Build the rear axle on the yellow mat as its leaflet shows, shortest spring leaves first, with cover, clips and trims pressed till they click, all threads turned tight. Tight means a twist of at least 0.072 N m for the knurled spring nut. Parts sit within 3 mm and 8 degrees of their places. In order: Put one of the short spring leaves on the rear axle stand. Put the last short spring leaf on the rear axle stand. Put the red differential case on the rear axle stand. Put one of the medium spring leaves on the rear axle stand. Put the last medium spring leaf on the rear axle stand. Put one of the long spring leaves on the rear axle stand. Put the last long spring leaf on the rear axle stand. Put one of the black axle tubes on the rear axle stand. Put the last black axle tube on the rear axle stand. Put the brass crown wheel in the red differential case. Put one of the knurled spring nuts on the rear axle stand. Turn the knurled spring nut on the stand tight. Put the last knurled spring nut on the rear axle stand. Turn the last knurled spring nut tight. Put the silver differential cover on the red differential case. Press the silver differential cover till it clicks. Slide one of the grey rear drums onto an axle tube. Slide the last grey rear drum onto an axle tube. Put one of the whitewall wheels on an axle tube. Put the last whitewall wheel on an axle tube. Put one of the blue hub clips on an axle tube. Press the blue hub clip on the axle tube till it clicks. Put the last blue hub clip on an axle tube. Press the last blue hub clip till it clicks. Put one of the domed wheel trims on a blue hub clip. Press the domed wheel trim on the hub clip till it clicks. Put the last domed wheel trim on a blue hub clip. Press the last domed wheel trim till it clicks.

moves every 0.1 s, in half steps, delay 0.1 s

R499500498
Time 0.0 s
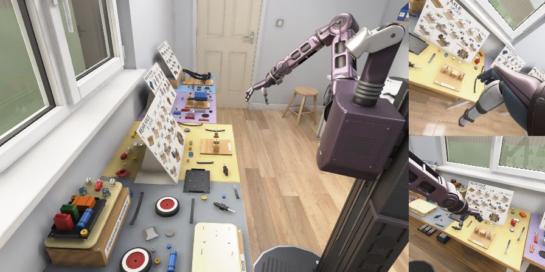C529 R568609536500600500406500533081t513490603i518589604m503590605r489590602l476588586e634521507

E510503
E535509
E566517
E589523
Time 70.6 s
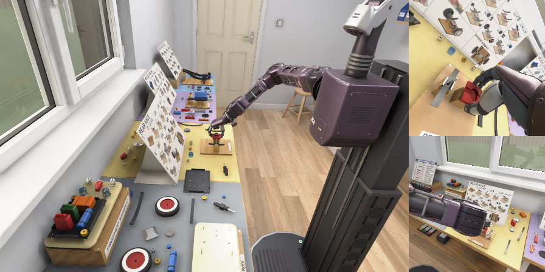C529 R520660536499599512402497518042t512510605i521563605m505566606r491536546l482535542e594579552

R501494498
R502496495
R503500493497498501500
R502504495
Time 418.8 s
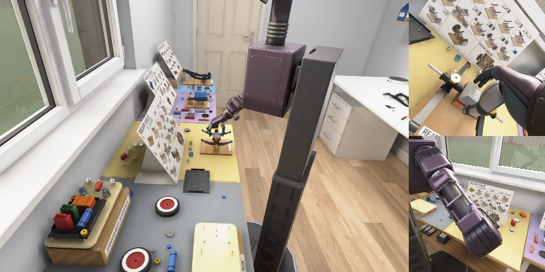C529 R520658536498600498400499502052t513506605i521572606m505571605r492534551l482534547e598586565

R500476498t499506499i499494499m500492500r500500505l501499503
R498472498t499510499i499490499m500488500
R500476498t500511500i500489500m500488500
Rt500511500i500488500m500488500l500500501
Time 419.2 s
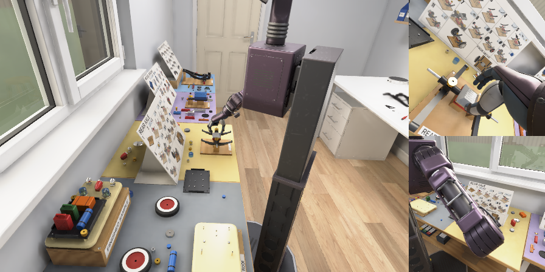C529 R520653536499600498400499502034t512515604i520563605m505560605r492534555l482533550e598583566

R502498498t500510500i500488500m500490500
Rt500510500i500494500m500495500
R500500500t500503500i500495500m500497500
Rt500503500
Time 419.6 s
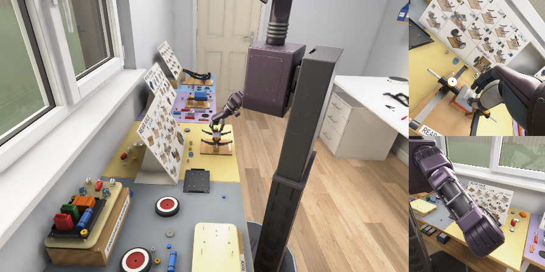C529 R521653536498600498400499502014t513525605i520553605m505552605r492534556l482533550e599583566

hold
Rt501507498i499497499m500497499r500500498l500500499
Rt500501500i500499500m501500500r500499500l501500500
R500502498t500504499i500498499m500498499r500500499l500500499
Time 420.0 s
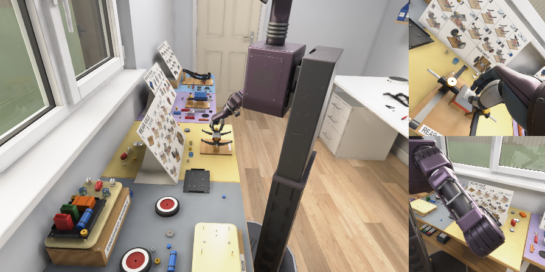C529 R521653536498600498400499502008t513529604i519550605m505550605r492534555l482533549e599582566

R500506498t500504499i500497499m500497499r500500497l500500498
R500512498t500499500i500501500m500501500r499500500l500500501
R498514498t500498501r500500501l500500501
R498514498r500500502
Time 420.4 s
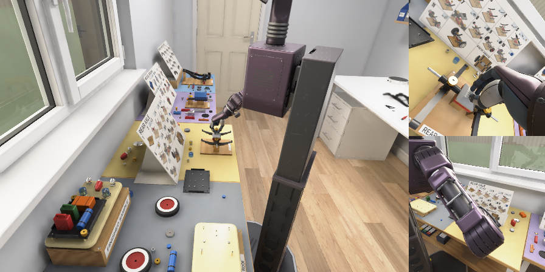C529 R520655536498600498400498502007t513530604i520549605m505550605r492534554l482533550e598584566

R500514498t500498501m500501501
hold
R500516498t500498501
R500516500t500497501
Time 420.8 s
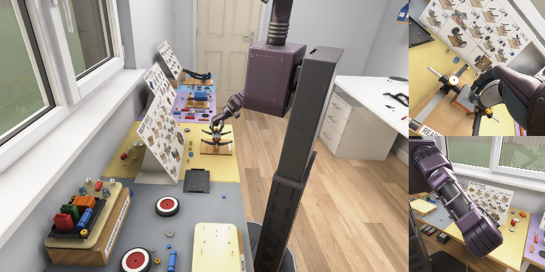C529 R520655536498600498400498502008t512529604i520550605m505550605r492534555l482533550e598584566

R500518500
hold
Rm500501501
Rt500496502
Rm501502501
hold
R500518500
Rt501495501m500502501
R500512500t501486501i500508500m500510501
R500496504t501471500i500520501m500524500
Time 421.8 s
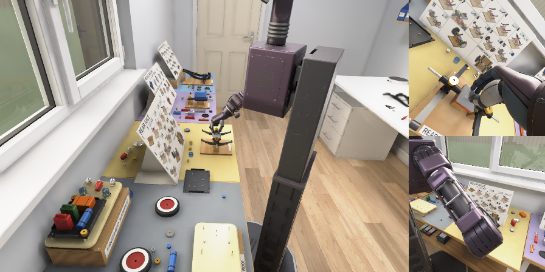C529 R520655536498600498400498502008t512530604i520551605m506550605r492534555l482533550e598584566

R501478508t502466499i500520500m500528499
R500468516t500480499m499517499
R500474518t499498499m499503499
R499486512t500506500m500496500
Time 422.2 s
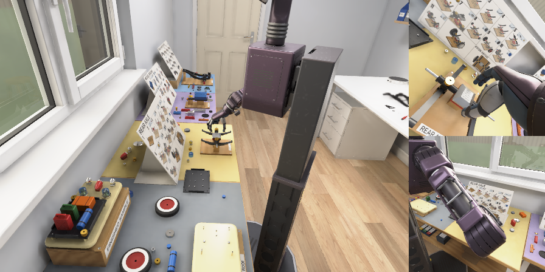C529 R521651538499600498400499502061t514500604i520571605m505576605r492534555l482533550e599579568

Rt499506500
hold
hold
R482494518500512498500t500502500i500499500
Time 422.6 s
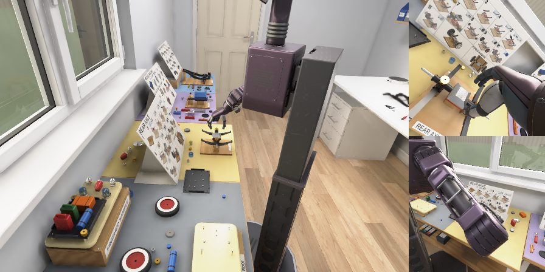C529 R521650539499600498400499502053t512506604i520572605m505572605r492534555l482533550e600579568

R464488540502526498500t501507500i500496500m500497500r500500499l500500499
R446488562502542498500t500503500i500498500m500499500r499500500l501500500
R431490577502554498500t500500501i500500501m500499500r500500501
R423500590502562498500t500498500i500501500r500500501l500500501
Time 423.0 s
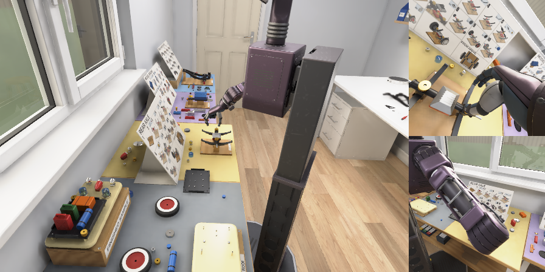C529 R513648549500600499403500525047t513510604i520569605m505571605r491534555l482533550e594583568

R419512595502566498500t500498500
R421528594502568498500e418550482
R424540588504566500500
R430548579504562500500
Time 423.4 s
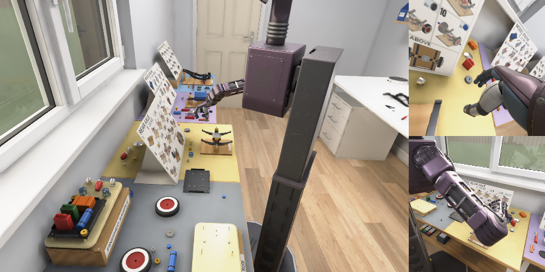C529 R496651569501600498425502566050t513508605i520570605m505571605r492534556l482533550e577593564

R441552568504558502500
R459546548504546502500
R475534529504532502500
R487516513502516502500
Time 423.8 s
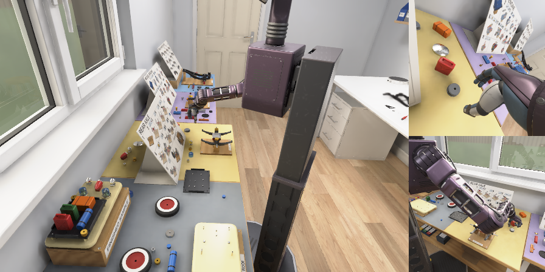C529 R485661582501600499455501589050t513508605i520570605m505571605r492534556l482533550e561600557

hold
R500500500502500500500
hold
hold
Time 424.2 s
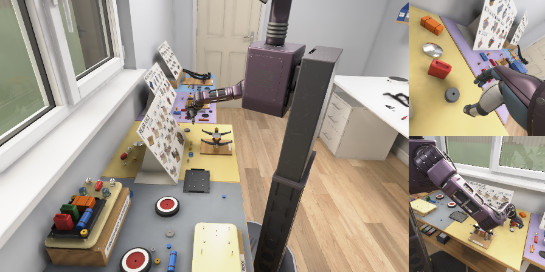C529 R484663584500600500459500591050t513508605i520570605m505571605r492534556l482533550e560601556

R485518487
R472536479
R470544477
R478542484
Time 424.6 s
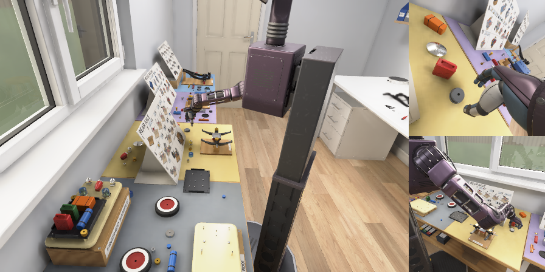C529 R480668581500600500458500591050t513508605i520570605m505571605r492534556l482533550e554603552

R489542491
R498536496
R500522498
hold
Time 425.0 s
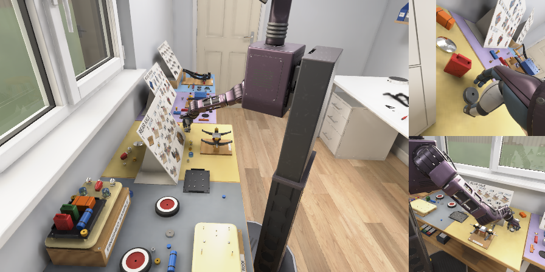C529 R478676580500600500459500591050t513508605i520570605m505571605r492534556l482533550e550605548

hold
Rt500506500i500494500m500494500
Rt500512500i500488500m500488500
Rt500512500
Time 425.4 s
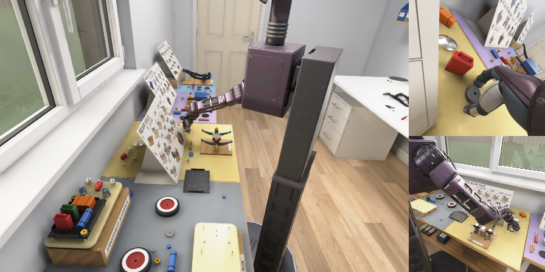C529 R478676580500600500458500591041t512512605i520565605m505565605r492534556l482533550e550605548

Rt500504500i500499500m500499500
Rt501508498i500497499m500498499r500500498l500500498
Rt501512498i499495499m500496499l501500498
Rt501512498m500494499r500500497
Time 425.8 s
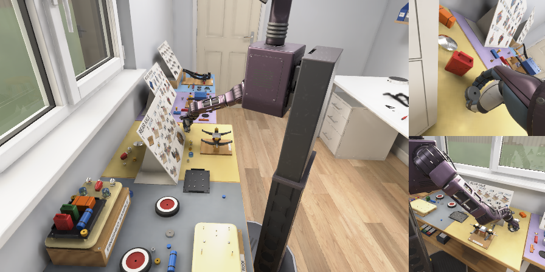C529 R478677580500600500459500591030t513519604i520561605m505561605r492534554l482533549e550605548

Ri499494499l501501498
Rt501511498i500493499m500494499r500500498
Rr500500498l500500498
Rr500500498l500500498
hold
R500494496i499494499r500500498l500500498
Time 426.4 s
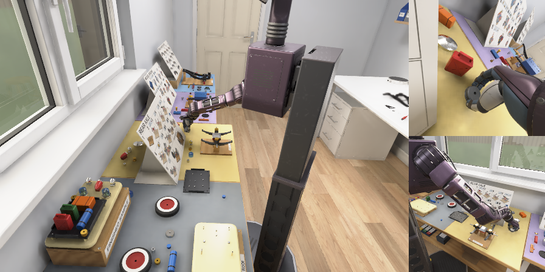C529 R478676580500600500459500591029t513519604i521560605m506560605r492534551l482533546e550605548

R500488496
R500480498
R500476498r500501498l500501499e508490515
R500472498
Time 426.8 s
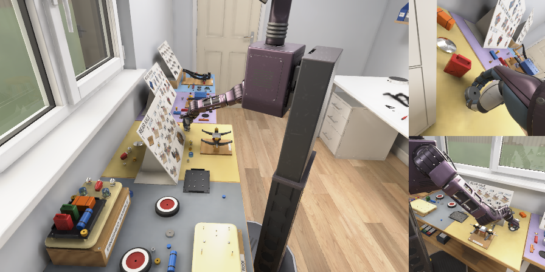C529 R478673580500600500458500591029t513519604i520560605m506560605r492534549l482533544e551604549

R502468500
R502466498
R500466498
R500476498r499501499l500501499
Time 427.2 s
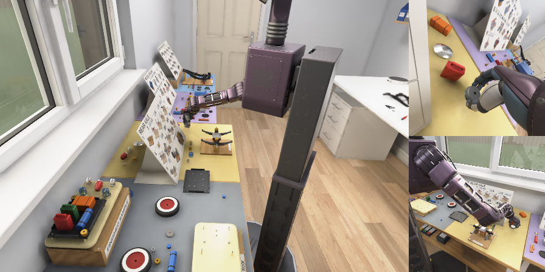C529 R478666580500600500459500591029t513519604i520560605m506560605r492535548l482534544e553602552

hold
hold
hold
R518486500487496507500
R543470504473492515500
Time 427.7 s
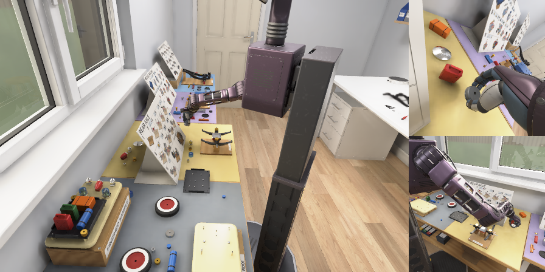C529 R478665580500600499458501591029t513519604i520560605m506560605r491536547l482535543e556602554

R573458505458492522500
R592452499447498529500
R599452490439510532500e633444543
R597460484437518529500
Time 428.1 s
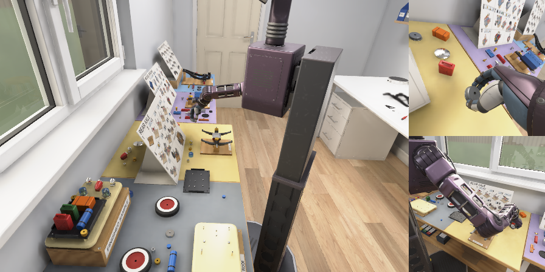C529 R494657579482593468454521586029t513519604i520560605m506560605r491536547l482535543e581594564

R593468481436524521500
R588476479433526515500
R584482475431526509500
R578486474430526503500
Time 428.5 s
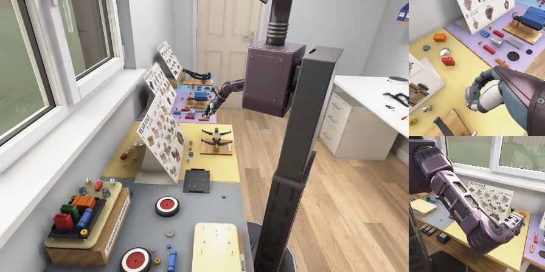C529 R512650574462566435463554576029t513519604i520560605m506560605r491536547l482535543e600582566

R575490470429522497500
R573492465429518495500
R566492459431514495500
R558494458437508494500
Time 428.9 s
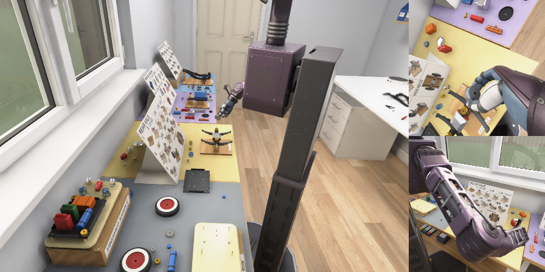C529 R528647567451528418474586545029t513519604i520560605m506560605r491536547l482535543e607579564

R547496463449504495500
R533498473463502496500
R515498484480500498500
hold
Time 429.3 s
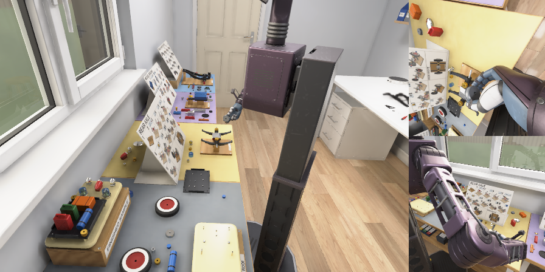C529 R537645560448502414478596516029t513519604i520560605m506560605r491536547l482535543e609582562

R500500498
R500500498
B500499501
B498495508
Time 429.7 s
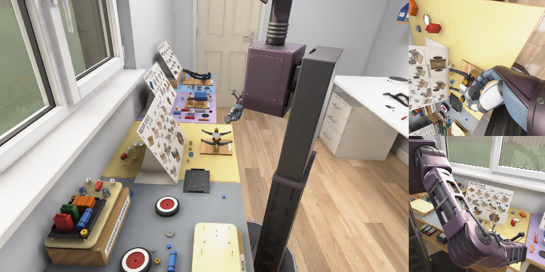C529 R537645560449501414478597514029t513519604i520560605m506560605r491536547l482535543e609582562

B495487521
B491478536
B488469549
B486462559
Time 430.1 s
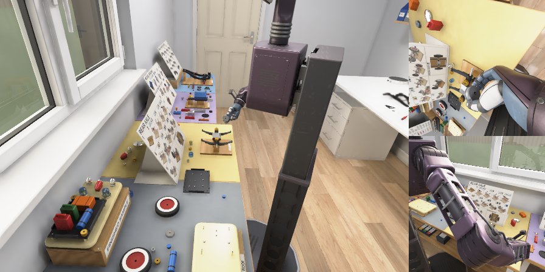C529 R534645562457501410477597512029t513519604i520560605m506560605r491536547l482535543e606582571

B485457567
Rm500494498r500501500 B485455571
B484454572
B485456569
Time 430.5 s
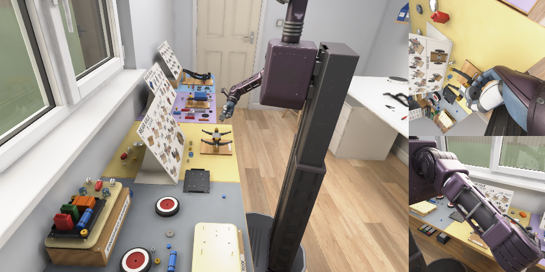C529 R528645567477501403475597507029t513519604i520560605m506560605r491536547l482535543e596582590

B486459563
B488465555
B490473543
B493481529
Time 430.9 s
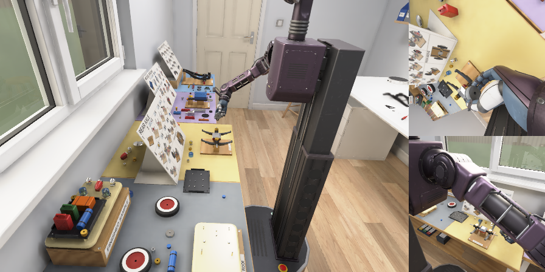C529 R523645569494501400474597502029t513519604i520560605m506560605r491536547l482535543e586582604

B497491514
hold
hold
hold
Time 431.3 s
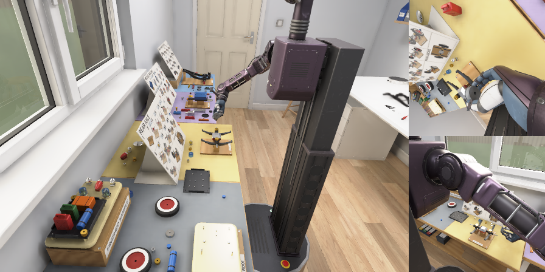C529 R521645569497501400474597502029t513519604i520560605m506560605r491536547l482535543e584582606

hold
hold
R501506498e500506500
R500520496e500520500
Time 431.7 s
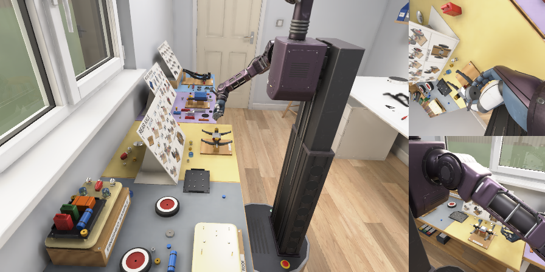C529 R522646569496501400474597502029t513519604i520560605m506560605r491536547l482535543e584582606

R499536497e500538500
R500548500e499550497
R500552500e498552495
R499548497e500550496
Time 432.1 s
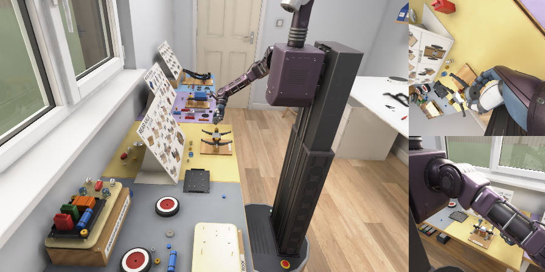C529 R522656569496501400474597502029t513519604i520560605m506560605r491536547l482535543e584592605

R499540497e500542500
R501530498e502532505
R501514498e502518505
hold
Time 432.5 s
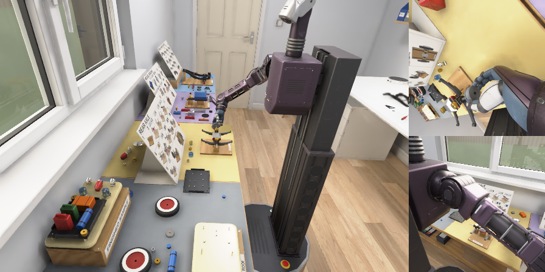C529 R522662569496501400474597502029t513519604i520560605m506560605r491536547l482535543e584598606

hold
hold
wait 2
R500502496
R501502492502500501500
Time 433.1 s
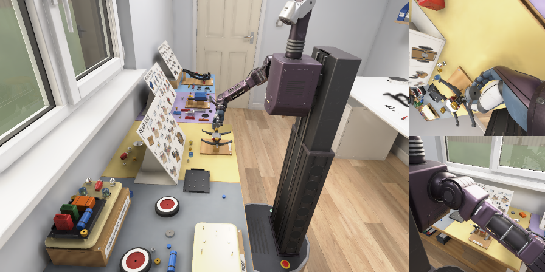C529 R522662569496501400474597502029t513519604i520560605m506560605r491536547l482535543e584599606

R503500488
R501500487
R499500487
R499500487
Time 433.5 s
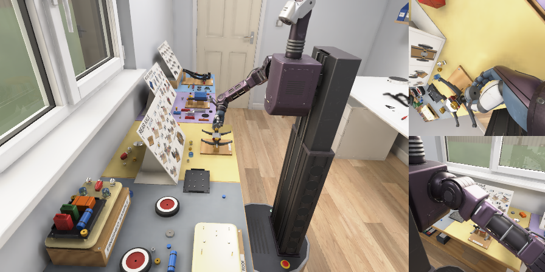C529 R522662567496502400474596502029t513519604i520560605m506560605r491536547l482535543e584598606

R499498487
R499498487
R499500487
R499500487
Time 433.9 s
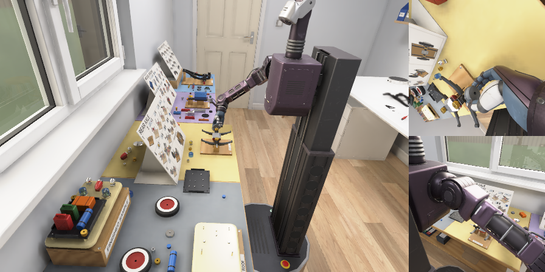C529 R522662564497502400474596502029t513519604i520560605m506560605r491536547l482535543e585598606

R499500487
R499500487
R499500487
R499500487
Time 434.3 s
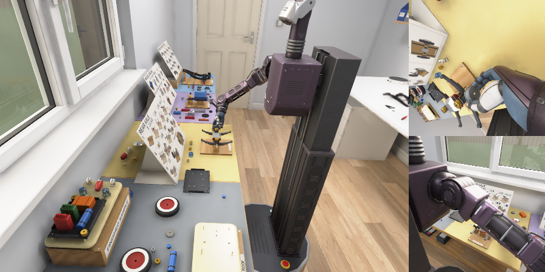C529 R522662562496501400474596502029t513518604i520559605m506560605r491536547l482535543e585599606

R499500487
R500500485
R500500485
R499500487
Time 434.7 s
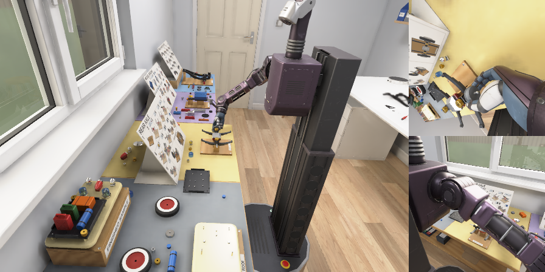C529 R522662559497502400474596502029t513518605i520559605m506560605r491536547l482535543e585599605

R499500487
R498500488
hold
hold
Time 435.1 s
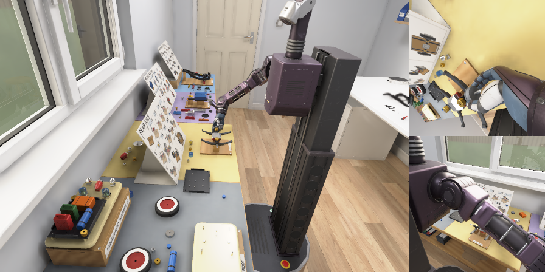C529 R521662558496502400474596502029t513518605i520559605m506560605r491536547l482535543e585599605

Rt500506499i499497499m500496499
Rt500501500i500499500m500499500
Rt500498500i500502500m500502500
Rt500496500i500504500m500504500
Rt500493500i500508500m500508500r500500501l500500501
Ri500507500r500498503l500499503
Rt500497500m500504500r500498506l501497504
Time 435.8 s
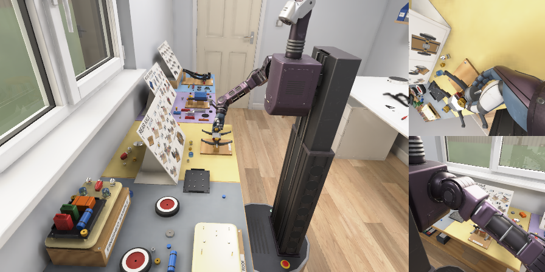C529 R521662557496502400474596502040t512512605i520565605m506566605r491536548l481535543e585599605

Ri500501500r500499503l500499503
R502498512r500500502
R502498536r500500502l500500501
R502500555l501500501
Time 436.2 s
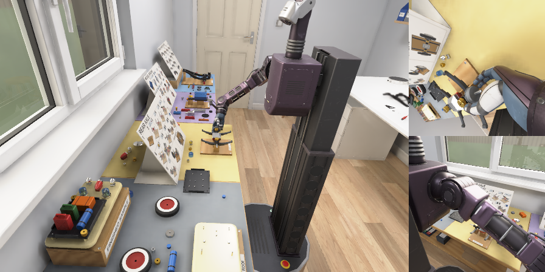C529 R522662559496502400474596502045t512511605i520568605m506568605r491535552l481534547e585599606

R501500559l501500501
R503498545r500500502l500500501
R501498522l500500501
Rl500500501
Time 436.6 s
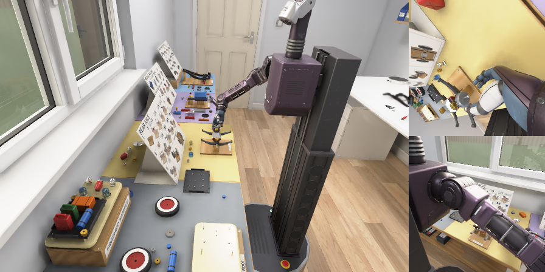C529 R522662570496502400474596502045t512511605i520567605m506568605r491534554l482533548e584598606

R499500497l500500501
hold
R496498498505500504500t500497500i500503500m499503500
R493492501513498514500l501500501
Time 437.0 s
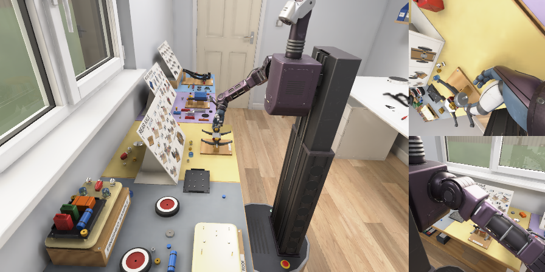C529 R522662570496503400473596503045t512510605i520568605m506569605r491534555l481533549e585598606

R487486505524498525500
R481480509533496536500
R473476512538490544500
R469474513542486548500
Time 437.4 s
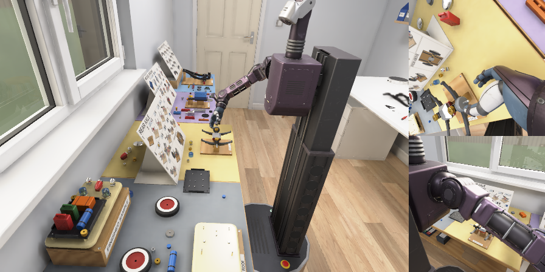C529 R518659573497524403449583522050t512508605i520570605m505571605r491534555l482533550e587590609

R467474512543484547500
R465474511544480545500e491460511
R462476512545474543500
R458476512546470541500
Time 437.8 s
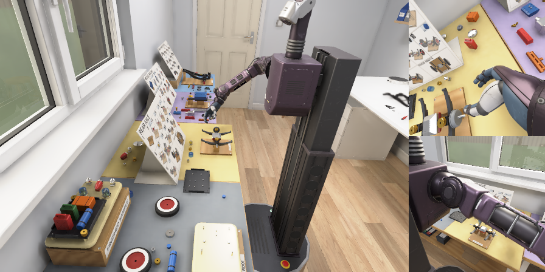C529 R510655576498553415422552534050t512508605i520570605m505571605r491534555l482533550e585582611

R456478512544468539500
R454480511544466534500
R454482511544462530500
R452484510545458526500
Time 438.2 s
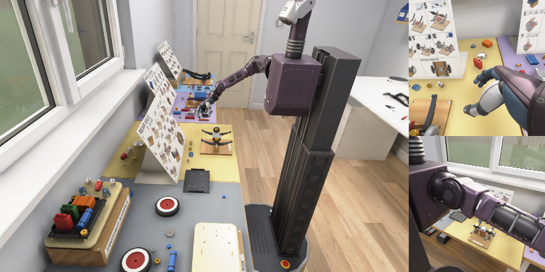C529 R501651580501578437405520523050t512508605i520570605m505571605r491534555l482533550e582583611

R450486509544456523500
R449490509544454519500
R449492507545452513500
R448494504544452508500
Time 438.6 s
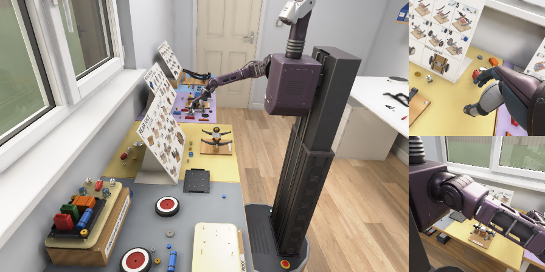C529 R490650583506594467400503492050t512508605i520570605m505571605r491534555l482533550e575592608

R448496504542450505500
R450498500538452499500
R456500496532460496500
R463500495524468495500
